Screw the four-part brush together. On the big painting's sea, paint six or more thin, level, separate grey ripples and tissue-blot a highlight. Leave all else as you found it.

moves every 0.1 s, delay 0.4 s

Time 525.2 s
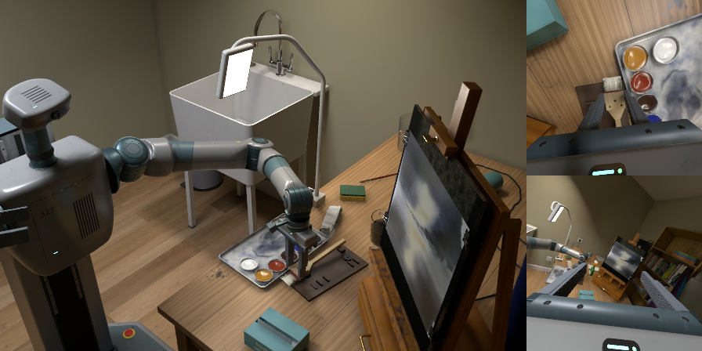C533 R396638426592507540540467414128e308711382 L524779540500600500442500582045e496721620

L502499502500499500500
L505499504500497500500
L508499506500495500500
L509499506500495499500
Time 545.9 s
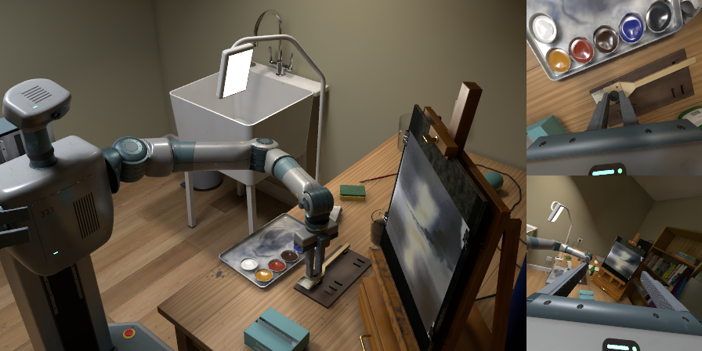C533 R396638426592507540540467414128e308711382 L537777536500600500585500553022e500717613

L499499500500478500510
L499499501500456500500
L500499501500439500500
L500499501500434500500
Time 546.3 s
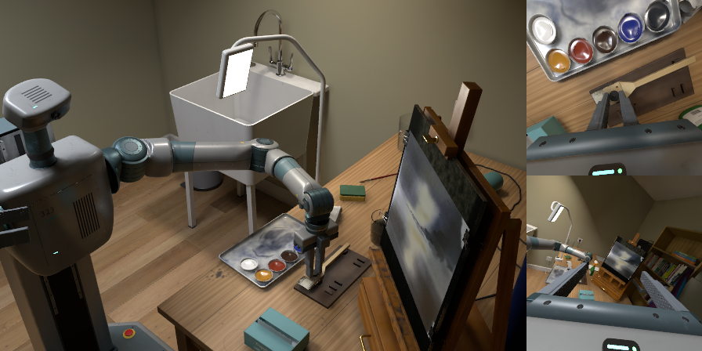C533 R396638426592507540540467414128e308711382 L537777536500600501586500552022e500717612

L499499500500432499500
L499499500500432499500
L499499500500432499500
L500499501500432500500e500501499
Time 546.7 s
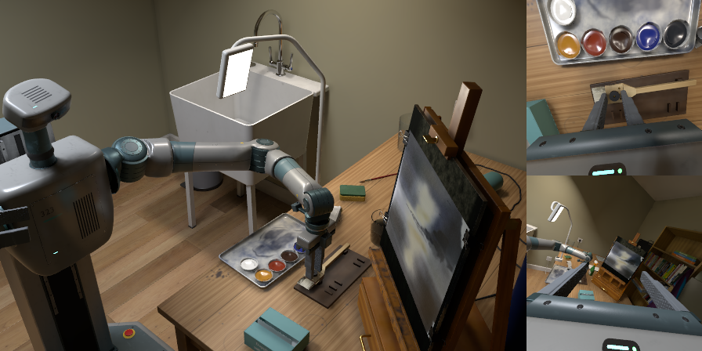C533 R396638426592507540540467414128e308711382 L537777536500600501560500580032e500717612

L499499501500431500500
L499499501500431500500
L499499501500432499500
L499499500500432499500
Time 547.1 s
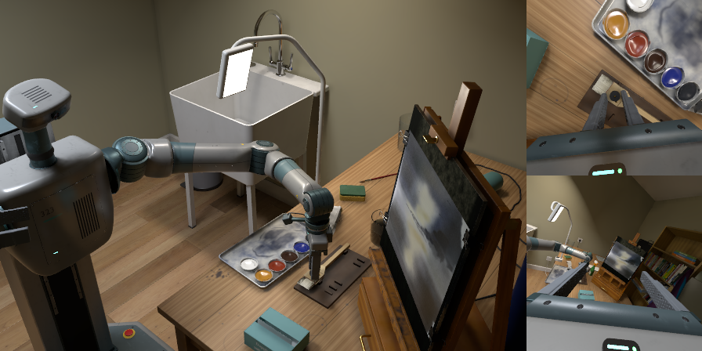C533 R396638426592507540540467414128e308711382 L537777536500600501486499599032e500719612

L500499500500432499500
L499499500500432500500
L499499501500432500500
L499499501500431500500
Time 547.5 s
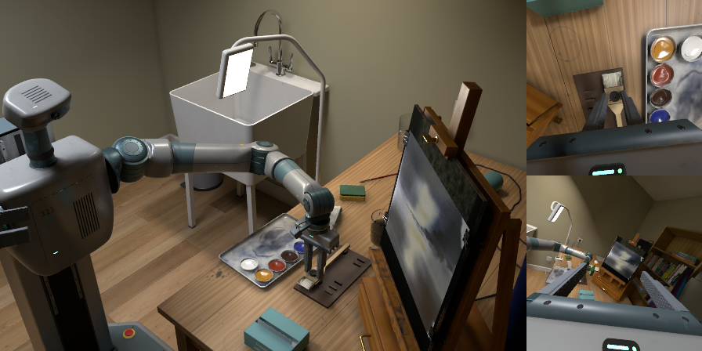C533 R396638426592507540540467414128e308711382 L537777536500600501420499560032e499719612

L499499500500431499500
L499499500500432499500
L499499500500432499500
L499499501500432500500
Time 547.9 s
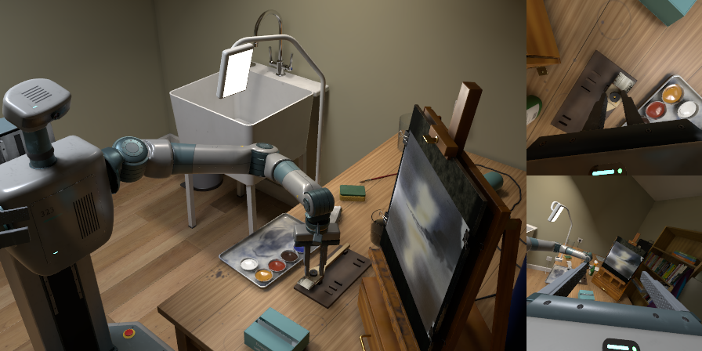C533 R396638426592507540540467414128e308711382 L537777536500600501401500486032e499721611

L499499500500432500500
L500499500500432500500
L500499500500432499500
L499499501500431499500
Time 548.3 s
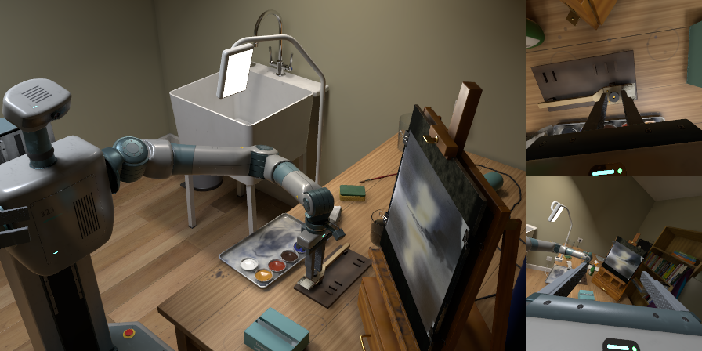C533 R396638426592507540540467414128e308711382 L537777536500600500440500420032e499723611

L499499501500431500500
L499499501500431500500
L499499501500432500500
L499499500501432500500
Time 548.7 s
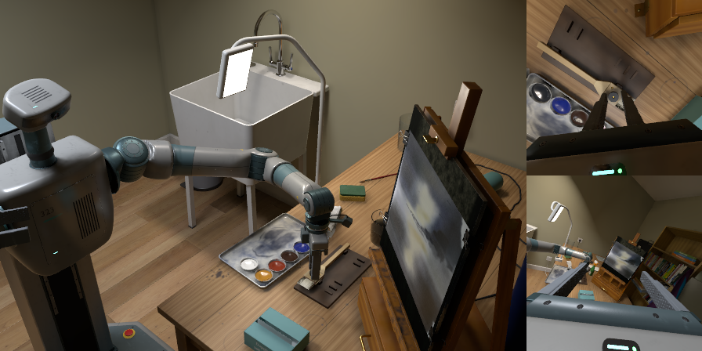C533 R396638426592507540540467414128e308711382 L537777536500600500514500401032e499725610

L499499500500432500500
L499499500500435500500
L499500501500454500500
L500499501500477500486
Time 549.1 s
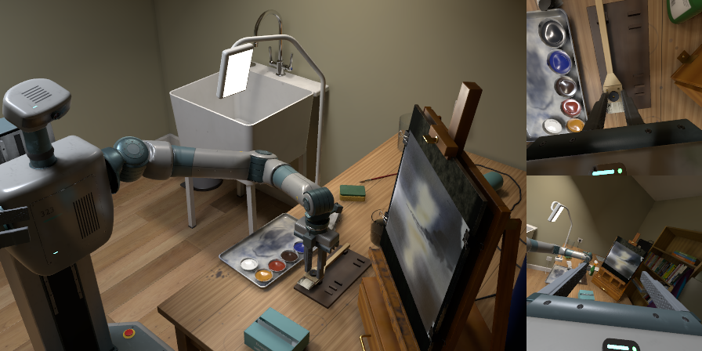C533 R396638426592507540540467414128e308711382 L537777536500600500581500441032e498727610

L500500501500500500500
L500500500500516500500
L499500500500536500500
L499500500500553500500
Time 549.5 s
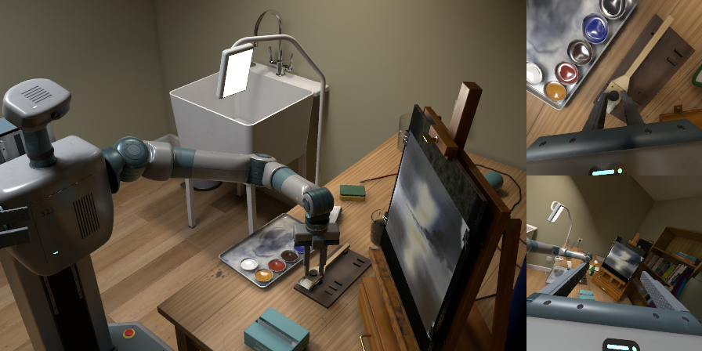C533 R396638426592507540540467414128e308711382 L537777536500600500600500509032e498729609

L499500500500565500500
L499500501500570500500
L499500501500571500500
L500500501500571500500
